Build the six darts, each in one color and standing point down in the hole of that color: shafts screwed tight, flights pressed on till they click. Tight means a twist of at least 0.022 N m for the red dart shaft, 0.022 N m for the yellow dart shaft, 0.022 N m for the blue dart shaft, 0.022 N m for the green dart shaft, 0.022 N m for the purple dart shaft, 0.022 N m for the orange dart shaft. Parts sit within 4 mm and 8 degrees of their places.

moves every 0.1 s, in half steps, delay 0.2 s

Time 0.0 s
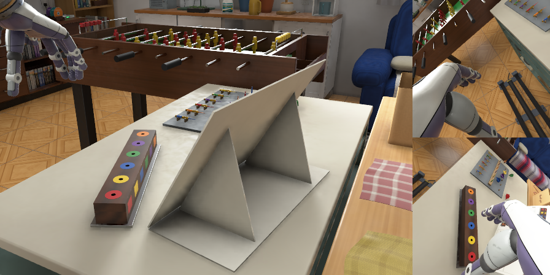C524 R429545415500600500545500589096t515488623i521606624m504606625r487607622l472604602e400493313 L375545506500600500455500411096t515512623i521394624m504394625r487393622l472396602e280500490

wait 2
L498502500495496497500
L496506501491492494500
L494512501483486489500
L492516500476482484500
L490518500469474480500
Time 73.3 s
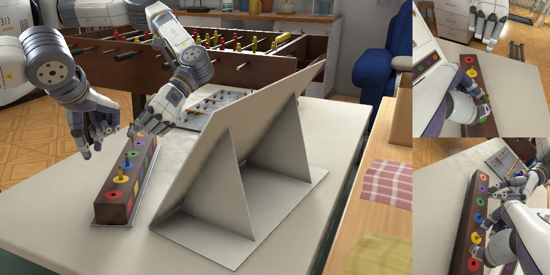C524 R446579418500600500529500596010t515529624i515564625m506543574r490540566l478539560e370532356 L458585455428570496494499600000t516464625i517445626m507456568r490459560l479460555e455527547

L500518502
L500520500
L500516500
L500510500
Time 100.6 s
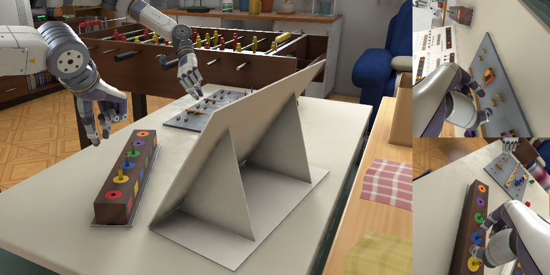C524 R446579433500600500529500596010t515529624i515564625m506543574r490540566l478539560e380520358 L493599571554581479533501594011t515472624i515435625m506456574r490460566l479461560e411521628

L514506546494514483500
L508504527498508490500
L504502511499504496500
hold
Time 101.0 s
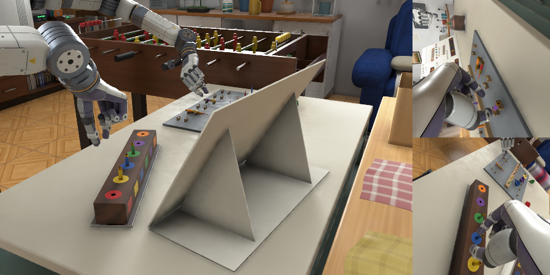C524 R446579433500600500529500596010t515529624i515564625m506543574r490540566l478539560e380520358 L496600582562572469544501590011t515472624i515435625m506456574r490460566l479461560e409526628

hold
L500502500
hold
L504506499
L509512496
L515520493
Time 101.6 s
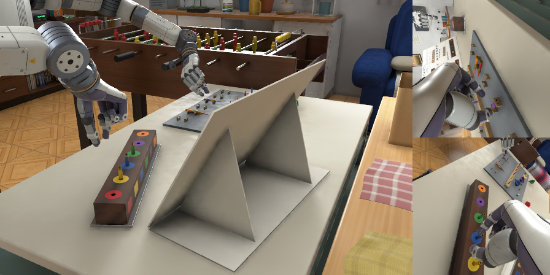C524 R446579433500600500529500596010t515529624i515564625m506543574r490540566l478539560e380520358 L496600584563571468545500589011t515472624i515435625m506456574r490460566l479461560e409527628

L518524490502500498500
L516522490
L515516493
L509510496
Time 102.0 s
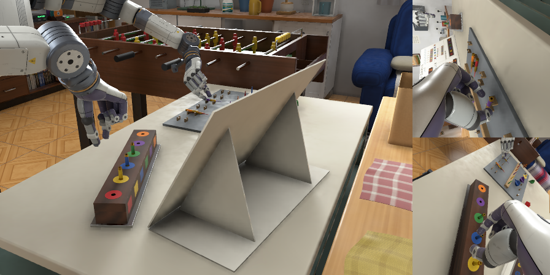C524 R446579433500600500529500596010t515529624i515564625m506543574r490540566l478539560e380520358 L499604582563571468546500589011t515472624i515435625m506456574r490460566l479461560e412529626

L505506497
hold
L500500500
hold
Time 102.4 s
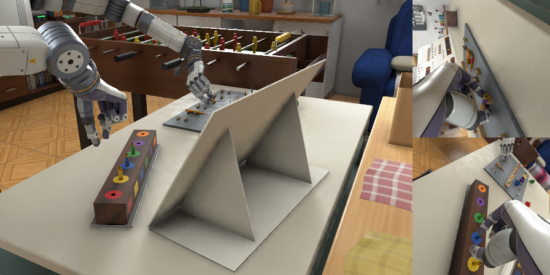C524 R446579433500600500529500596010t515529624i515564625m506543574r490540566l478539560e380520358 L501607581563571468545499589011t515472624i515435625m506456574r490460566l479461560e415531624

hold
Lt500495500i500504500
hold
Lt500495500i500505500
Lt500495500i501505500
Lt500495500i501505500
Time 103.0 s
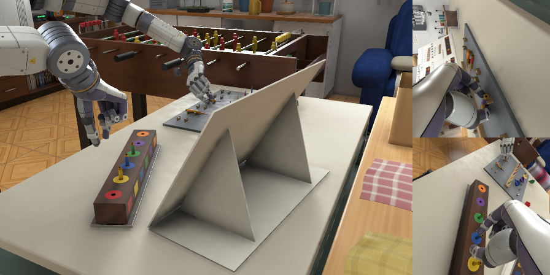C524 R446579433500600500529500596010t515529624i515564625m506543574r490540566l478539560e380520358 L501607581563571468545499589007t515468625i515438625m506456574r490460566l479461560e415531624

Lt500495500i501505500
Lt500495500i500505500
Lt500500499
Lt500495498i500504498m500500499l500500499
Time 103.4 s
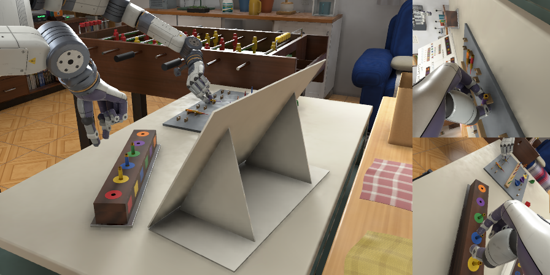C524 R446579433500600500529500596010t515529624i515564625m506543574r490540566l478539560e380520358 L501607581563571468545499589000t515464625i516443626m506456574r490460566l479461560e415531624

Lt501493497i501506497m500500497r500500497l500500497
Lt501491498
L500496500m500500497
L500490500m500500497r500500497l501499498
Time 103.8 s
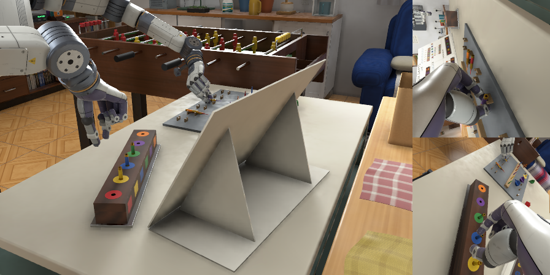C524 R446579433500600500529500596010t515529624i515564625m506543574r490540566l478539560e380520358 L501607581563571468545499589000t515463624i516445625m506456573r490460565l478461559e415531624

L500480500t501495499i501505499m500500497l501499498
L500472500i501505499m500500497
L500468500r499499499l500500499
L500472500
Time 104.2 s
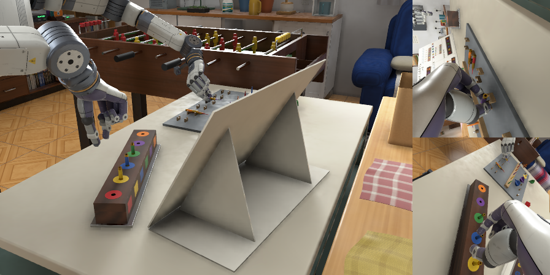C524 R446579433500600500529500596010t515529624i515564625m506543574r490540566l478539560e380520358 L501605581563571468545499589000t515462624i516444625m506456569r490460561l479460555e414530624

L500484500
L500494500
L500498500
hold
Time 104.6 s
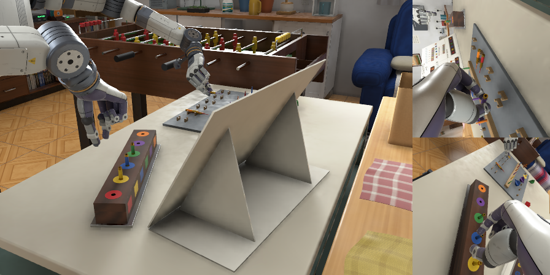C524 R446579433500600500529500596010t515529624i515564625m506543574r490540566l478539560e380520358 L501599581563571468545499589000t515462625i516444626m506456568r490459560l479460555e413528626

L500498498
L496494491501498504500e502486502
L492484479502496510500
L486470460505494515500
L480458441510494520500
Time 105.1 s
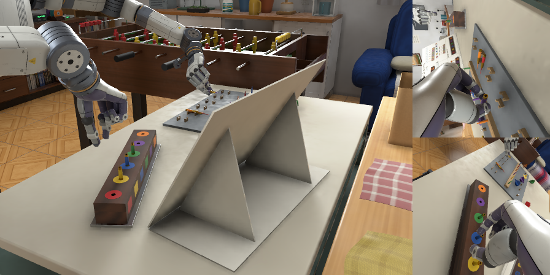C524 R446579433500600500529500596010t515529624i515564625m506543574r490540566l478539560e380520358 L501599581563571468545499589000t515462625i516444626m506456568r490459560l478460555e413526626

L474446424512492528500
L472440416513490532500
L471442410513488534500
L469450410513488534500
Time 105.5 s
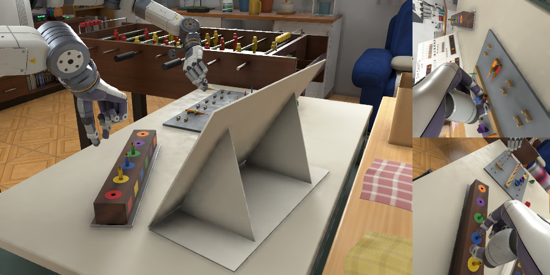C524 R446579433500600500529500596010t515529624i515564625m506543574r490540566l478539560e380520358 L497591570553581476541500591000t515462625i516444626m506456568r490459560l478460555e414519626

L469462408511488534500
L469474408511488534500
L469486408512488536500
L469494408510488537500e559466441
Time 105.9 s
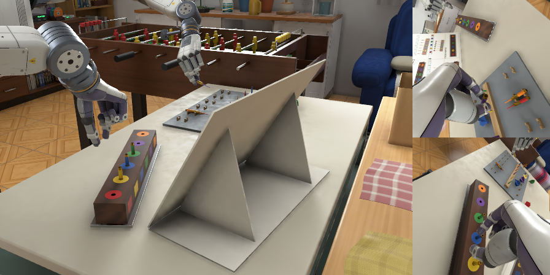C524 R446579433500600500529500596010t515529624i515564625m506543574r490540566l478539560e380520358 L490581551534593488533500594000t515462625i516444626m506456568r490459560l478460555e421510622

L471498410510488537500
L471500408507488535500
L471500410507488535500
L469500410505488536500
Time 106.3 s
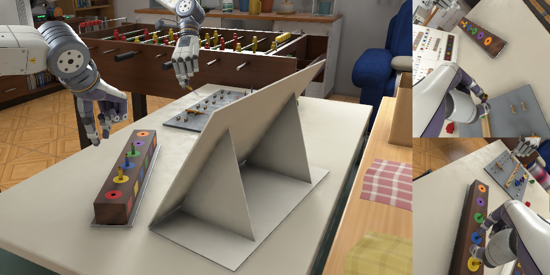C524 R446579433500600500529500596010t515529624i515564625m506543574r490540566l478539560e380520358 L483579533509600497525500597000t515462625i516444626m506456568r490459560l478460555e433503609

L469500410505488536500
L469500410505488536500
L471502410505488536500
L471504410503488536500
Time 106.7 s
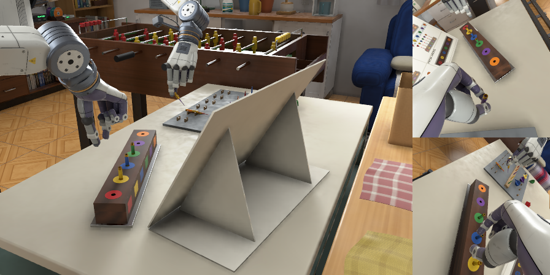C524 R446579433500600500529500596010t515529624i515564625m506543574r490540566l478539560e380520358 L476580514484599502516501599000t515462625i516444626m506456568r490459560l478460555e443502595

L469510410501488536500
L469512410501488536500
L470516412501488536500
L470518412499488537500
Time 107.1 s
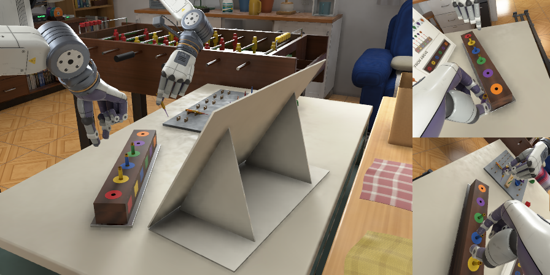C524 R446579433500600500529500596010t515529624i515564625m506543574r490540566l478539560e380520358 L468580495458591502507501600000t515462625i516444626m506456568r490459560l478460555e451506580

L471518420501488533500
L476516432500490529500
L482510451500492520500
L488508470500494512500t500497499m500500501
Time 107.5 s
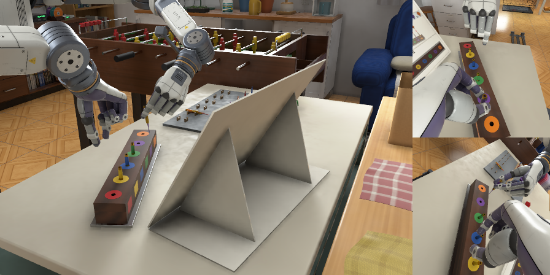C524 R446579433500600500529500596010t515529624i515564625m506543574r490540566l478539560e380520358 L461583478436577499499501600000t515461624i517446625m506456568r490459560l478460555e454515565

L495502487
hold
L500500500498500500500t500497499i500503499
Lm500500499
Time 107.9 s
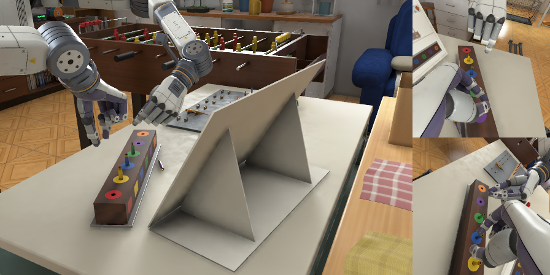C524 R446579433500600500529500596010t515529624i515564625m506543574r490540566l478539560e380520358 L458584470429570496495500600000t515459624i517447625m506456568r490459560l478460555e455520559

Lt500498499i500502499r500499499
hold
Lr501500500
Lr500500501
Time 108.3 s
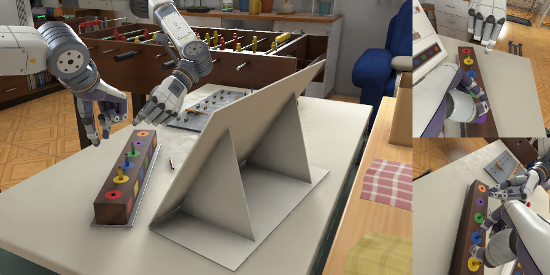C524 R446579433500600500529500596010t515529624i515564625m506543574r490540566l478539560e380520358 L458584470429570495495501600000t515459624i517447625m506456568r490459560l478460555e454520559

hold
Lt500498501i500501501m500500507r500501506l500501505
hold
Lt500499501m500500502r500500502l500500502
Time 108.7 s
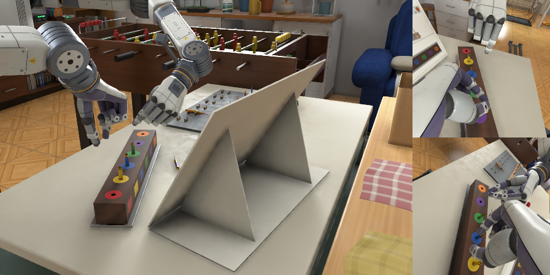C524 R446579433500600500529500596010t515529624i515564625m506543574r490540566l478539560e380520358 L458584470429570495495501600000t515459624i517447624m506456568r490459561l479460555e454520559

Lt500512500i499489500m500500502r500500501l501500501
Li499488500
Li499490499
Ll500500501
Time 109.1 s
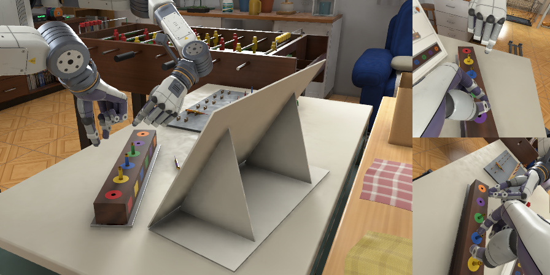C524 R446579433500600500529500596010t515529624i515564625m506543574r490540566l478539560e380520358 L458584470429570495495501600000t515461625i516446626m506456572r490459565l478461558e454520560

hold
hold
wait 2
L500484500
L500466500
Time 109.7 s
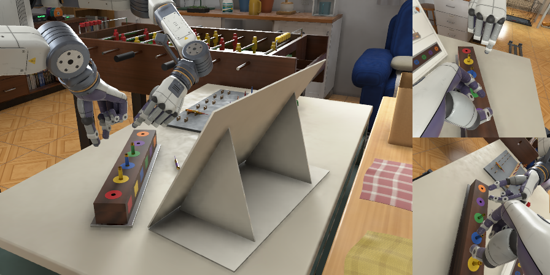C524 R446579433500600500529500596010t515529624i515564625m506543574r490540566l478539560e380520358 L458584470429570495495501600010t515471625i515436625m506456575r490460566l479461560e454520560

L500442500
L500428500
L500418500
L500422498
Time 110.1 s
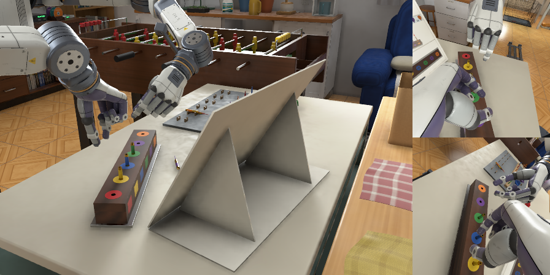C524 R446579433500600500529500596010t515529624i515564625m506543574r490540566l478539560e380520358 L458576470429570495495501600010t515471625i515436625m506456575r490460566l479461560e455516561

L500436500
L500454500
L500476500
hold
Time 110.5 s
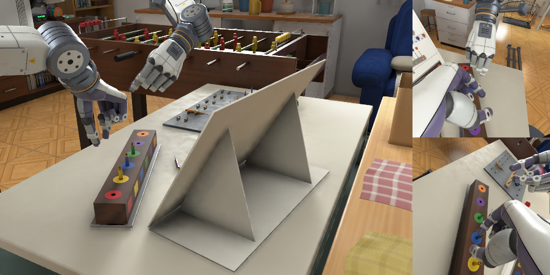C524 R446579433500600500529500596010t515529624i515564625m506543574r490540566l478539560e380520358 L458561470429570495494501600010t515471625i515436625m506456575r490460566l479461560e454507563

L500500500
hold
B500500499
B502505489
B506512472
B510521453
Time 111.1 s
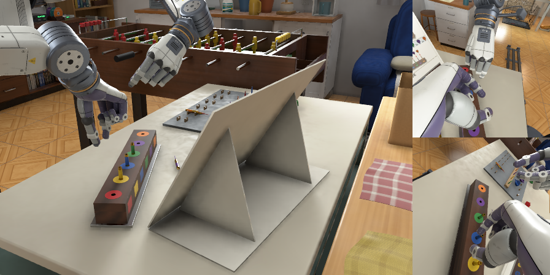C524 R446579433500600500529500596010t515529624i515564625m506543574r490540566l478539560e380520358 L458559470429570495495501600010t515471625i515436625m506456575r490460566l479461560e454505563

B510526443
B509527442
B508523449
B505515466
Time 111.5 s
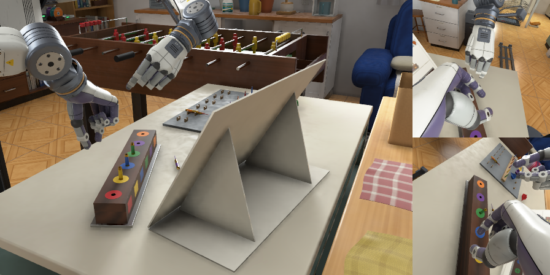C524 R442579429500600500540500592010t515529624i515564625m506543574r490540566l478539560e367520362 L458560465429570504506501600010t515471625i515436625m506456575r490460566l479461560e464505558

hold
hold
hold
hold
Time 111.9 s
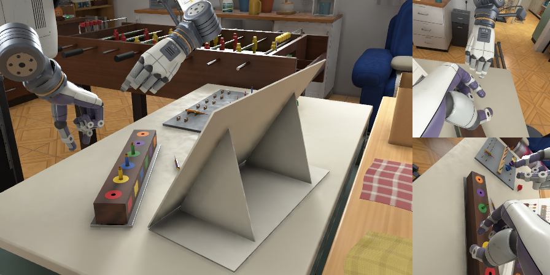C524 R437579427500600500550500587010t515529624i515564625m506543574r490540566l478539560e355520368 L457559460429570511517501599010t515471625i515436625m506456575r490460566l479461560e473505552

hold
hold
Lt500502500i499497501
Lt500511502i499486503
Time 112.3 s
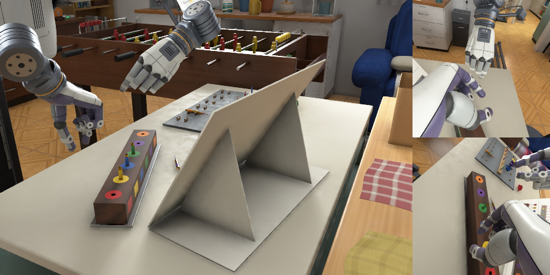C524 R436579427500600500549500587010t515529624i515564625m506543574r490540566l478539560e356520368 L456559460429570511516501599010t515471625i515436625m506456575r490460566l479461560e472505553

Lt500525502i499472502
Lt500534499i500468499
Lt500531496i501472496
hold
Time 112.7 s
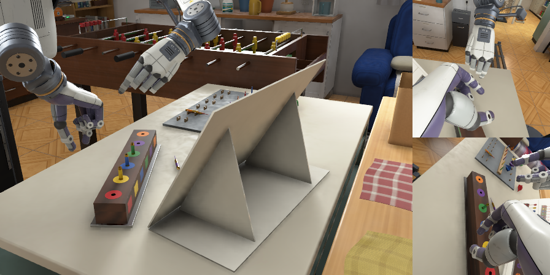C524 R436579427500600500549500587010t515529624i515564625m506543574r490540566l478539560e356520368 L456559460429570511516501599027t515481627i514422628m506456575r490460566l479461560e473505553

hold
hold
hold
hold
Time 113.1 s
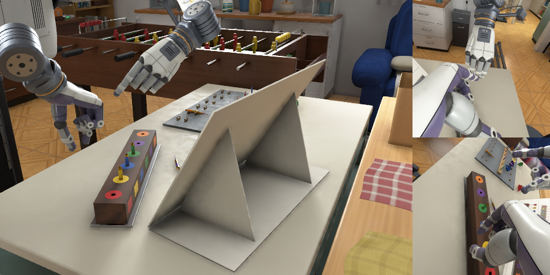C524 R437579427500600500549500587010t515529624i515564625m506543574r490540566l478539560e356520368 L456559460429570511516501599071t515511623i515395624m506456575r490460566l479461560e473505553

hold
L502502500500496498500t500492502i500504502
L504506501499492496500t500484501i499511502
L507512505501484494500t500483498i500511501
L509516506502476491500t500487495i500513496
L512520508501470487500t500490488i500511492
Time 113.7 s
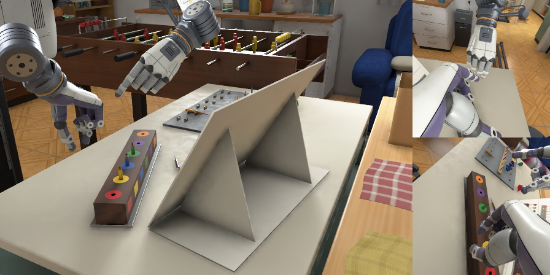C524 R437579427500600500549500587010t515529624i515564625m506543574r490540566l478539560e356520368 L457560460430571510515501599067t515509624i515397625m506456575r490460566l479461560e473504554

L514524507501466485500t501490485i501514482
L514526507501464485500t501489488i501511486
L514524507501464485500t501487493i501510491
L513524505503466485500t501490497i501510498
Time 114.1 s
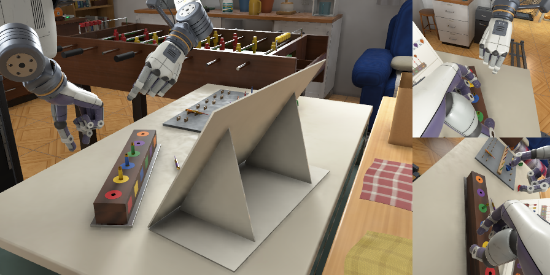C524 R437579427500600500549500587010t515529624i515564625m506543574r490540566l478539560e356520368 L459564461435576497494499600037t516488614i515417617m506456575r490460566l479461560e472501561

L513524505503464485500t501488499i501512500
L513524503505464485500t500501499i500501499m500500499l500500499e485440485
L513526505505464487500t500503500i501504500l501500500e479430468
L513524503507464486500t500499500i500501499l501500500
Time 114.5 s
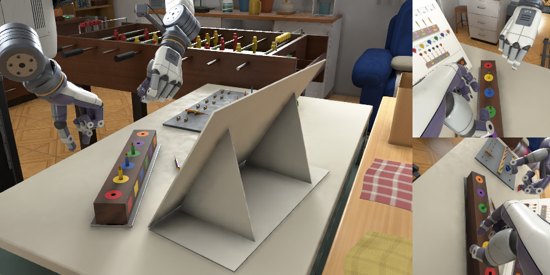C524 R437579427500600500549500587010t515529624i515564625m506543574r490540566l478539560e356520368 L463570462446582483469500595016t517475606i517431608m506456575r490460566l479461560e471493565

L513526505509464486500t500502500i501506499m500500499r500500499l500500499
L513524503509464486500t500499500i500503500m500500501r500500501l499500500
L513526505508464488500t501496500m500500501
L513526503510464488500t501495500r500500501l500500501e475468438
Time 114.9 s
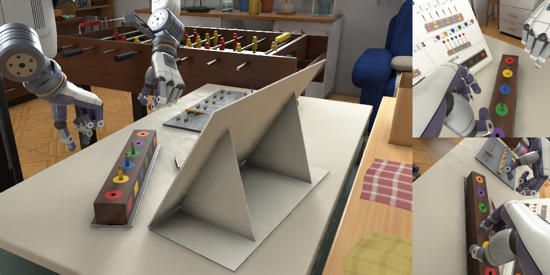C524 R436579427500600500549500587010t515529624i515564625m506543574r490540566l478539560e356520368 L466575462460588474445499584014t517474607i517434607m506456574r490460566l479461559e466480557

L513526503510466490500t501495500
L515526503512466489500t500500499i500502499l501500500e477484437
L513526503512464491500t500499499i501504499m500500497r500500497l501500498e477492439
L513526501515464493500t500501500i500501500m499500500r500500499l501500500e480498443
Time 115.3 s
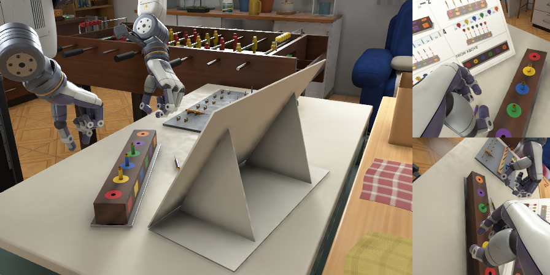C524 R436579427500600500549500587010t515529624i515564625m506543574r490540566l478539560e356520368 L469580463473592472428500569011t517471607i518436608m506456574r490460566l478461560e461473545

L513526501515464493500t500498499i500502499m500500498r500500498l500500499e480504445
L515526501514464491500t500499501i500498501m500500502r500500501l500500501e483508446
L515526501513464493500e483512446
L515526501513464495500t500500501e486516452
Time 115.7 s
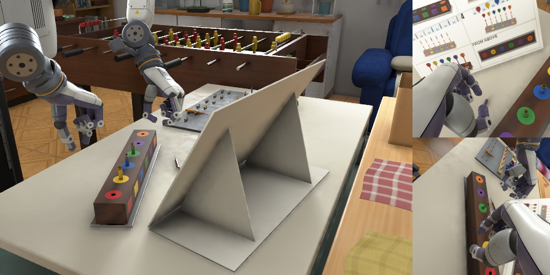C524 R436579427500600500549500587010t515529624i515564625m506543574r490540566l478539560e356520368 L473586464486596476411499546009t518471606i518438607m506457573r490460565l479461559e457472533

L515526501515464495500e491524457
L515528501516464497500e497532466
L516526501514466499500e503536475
L515528501514464499500e510544480
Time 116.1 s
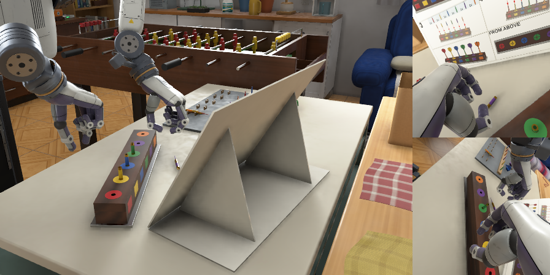C524 R436579427500600500549500587010t515529624i515564625m506543574r490540566l478539560e356520368 L476592465496598483402499521008t518470607i518437608m506457574r490460566l479461559e455476524

L515524501516466499500e513548485
L512524500514468499500e516554489
L513522501512472500500e515550495
L509516502508480500500e514542499
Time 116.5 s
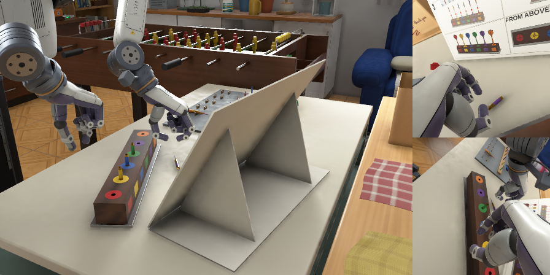C524 R437579427500600500549500587010t515529624i515564625m506543574r490540566l478539560e356520368 L480597465500600493400499496008t518470607i518436608m506457574r490460566l479461559e457485519

L506510501506488501500e509526502
L504504499502494500500e504514501
Le502506502
hold
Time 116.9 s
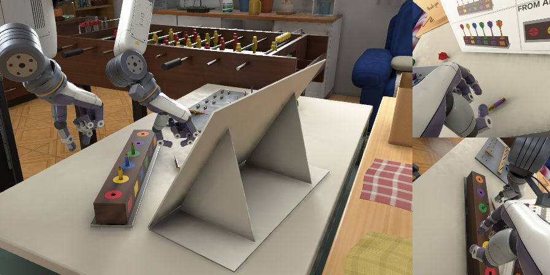C524 R437579427500600500549500587010t515529624i515564625m506543574r490540566l478539560e356520368 L482601466500600500402500481008t518470607i518436608m506457574r490460566l479461559e459493519

hold
L500508500
L500516500e509524504
L500528500e514540507
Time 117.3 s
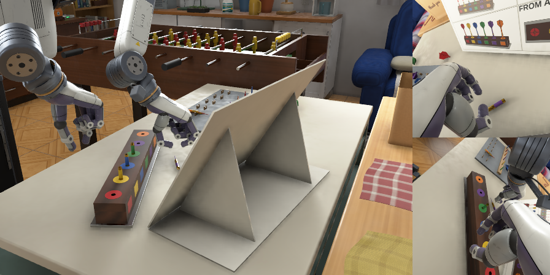C524 R437579427500600500549500587010t515529624i515564625m506543574r490540566l478539560e356520368 L482601466500600500402500480008t518470607i518436608m506457574r490460566l479461559e460494519

L500538500e517552511
L500542500e517560513
L500538500500498500500e515560515
L500532500e511548512
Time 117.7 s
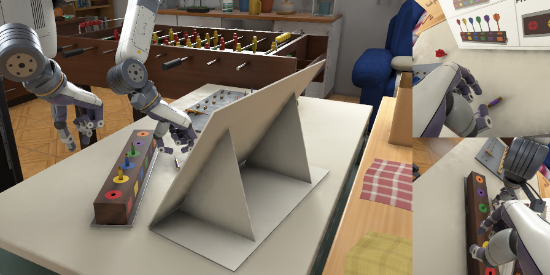C524 R436579427500600500549500587010t515529624i515564625m506543574r490540566l478539560e356520368 L482606466500600500402500480008t518470607i518436608m506457574r490460566l479461559e462501521

L500522500e506532507
L500514500e506526507
L498510500e506522507
Le503510505
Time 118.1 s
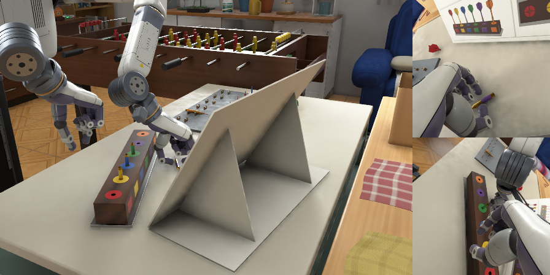C524 R437579427500600500549500587010t515529624i515564625m506543574r490540566l478539560e356519368 L482612466500600500402500479008t518470607i518436608m506457574r490460566l479461559e464511523

Li499500500
hold
hold
Lt500495500i500504501
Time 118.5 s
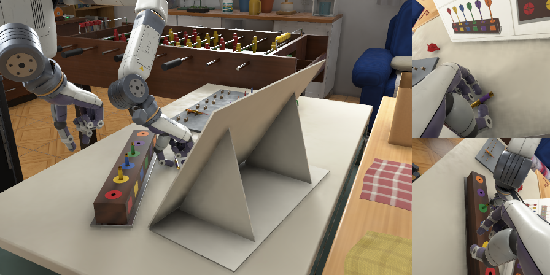C524 R436579427500600500549500587010t515529624i515564625m506543574r490540566l478539560e356520368 L482613466500600500402500479008t518470607i518437607m506457574r490460566l479461559e465513524

hold
Li501505500
Lt500498500i501505500
Lt500499500i501505500
Lt500503500i500505501
